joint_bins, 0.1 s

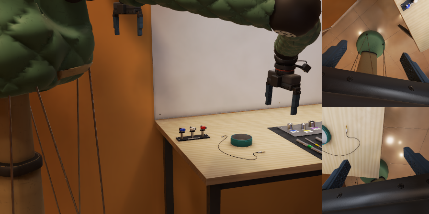R joints 10 80 -29 109 77 -71 48, 589 -596 228, 4 8 -100, -42 -91 -9, 110. L joints 140 14 -142 131 118 -38 79, 542 37 470, 0 0 -100, 0 -100 0, 110. Torso joints 929. Camera -821 -1101 611, 78 57 -25, 58 -81 -3

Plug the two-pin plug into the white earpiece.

135 122 120 125 123 127 130 255 128 128 128 128 128 128 128 255 128
